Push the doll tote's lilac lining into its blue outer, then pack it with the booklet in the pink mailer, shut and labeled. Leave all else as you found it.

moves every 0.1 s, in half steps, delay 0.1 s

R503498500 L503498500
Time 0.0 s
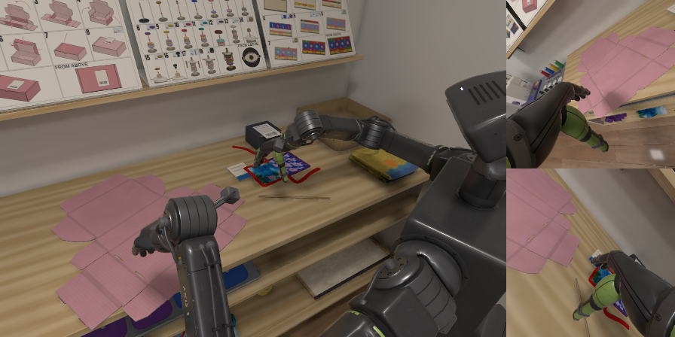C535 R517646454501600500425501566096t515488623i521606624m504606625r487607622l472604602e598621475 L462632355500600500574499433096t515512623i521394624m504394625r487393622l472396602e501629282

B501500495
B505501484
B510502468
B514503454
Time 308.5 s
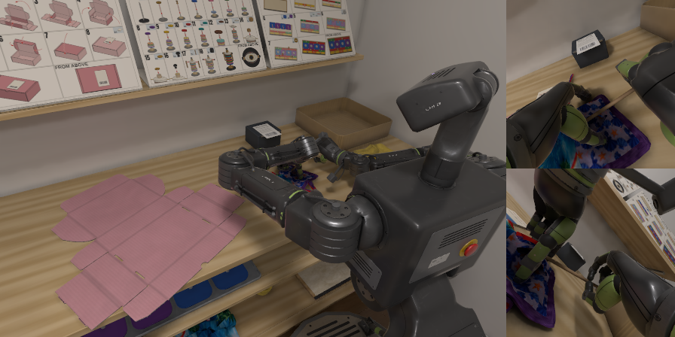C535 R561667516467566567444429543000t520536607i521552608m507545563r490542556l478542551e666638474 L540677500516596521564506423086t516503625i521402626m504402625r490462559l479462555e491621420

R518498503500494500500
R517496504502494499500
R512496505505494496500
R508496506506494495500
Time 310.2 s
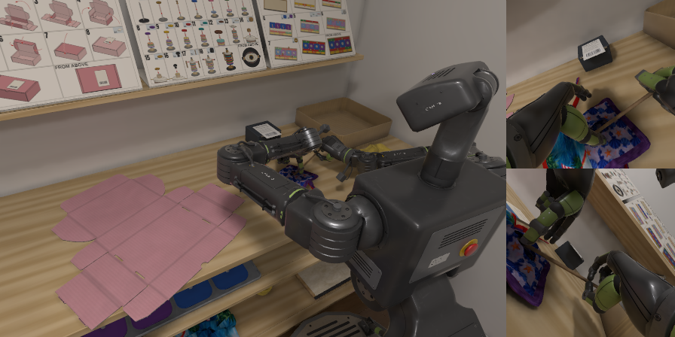C535 R566667518465565567439429536000t520536607i521552608m507545563r490542556l478542551e673636472 L539668498514597519566505425086t515503625i521402626m504402625r490462559l479462555e490616420

L484486456488488507500
L482486457488486507500
L482490457486486509500
L481490456486488509500
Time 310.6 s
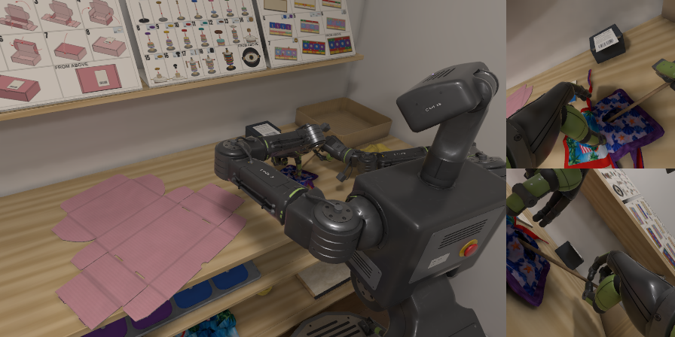C535 R566666518465565567439429536000t520536607i521552608m507545563r490542556l478542551e673636472 L535666488507599511573502432086t515503625i521402626m504402625r490462559l479462555e489612419

L482488457487488506500
L485488460487488506500
L487492469490490506500
L492496481494494505500
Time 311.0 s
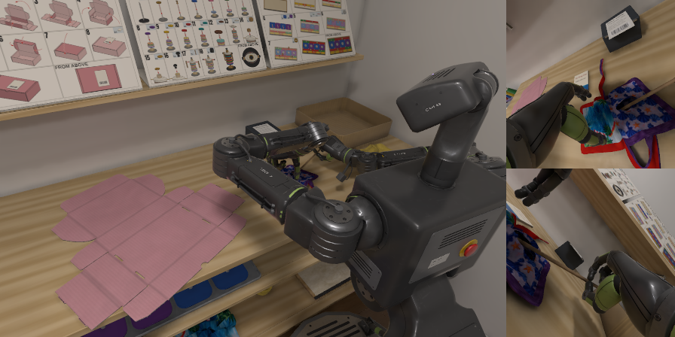C535 R566666518465565567439429536000t520536607i521552608m507545563r490542556l478542551e673636472 L531664479501600502579500439086t515503625i521402626m504402625r490462559l479462555e488610418

L497496490
hold
L499498498
hold
hold
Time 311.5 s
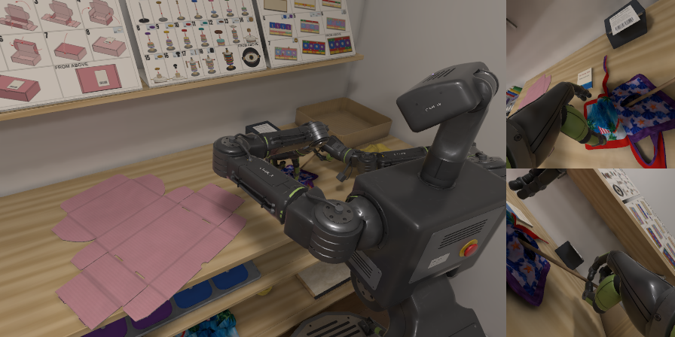C535 R566667518465565567439429536000t520536607i521552608m507545563r490542556l478542551e673636472 L530664478500600500580500440086t515503625i521402626m504402625r490462559l479462555e488609418

hold
L504504502
L511512507502502499500
L519520513503504497500
L521524516504504499500
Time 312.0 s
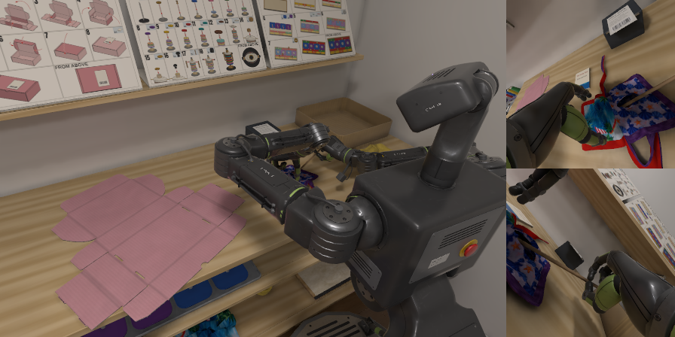C535 R566666518465565567439429536000t520536607i521552608m507545563r490542556l478542551e673636472 L533666480501600501579500439086t515503625i521402626m504402625r490462559l479462555e490611419

L520524515504504499500e516510513
L513522510e513508510
L508520504e507512505
L502520499502500499500e500510500
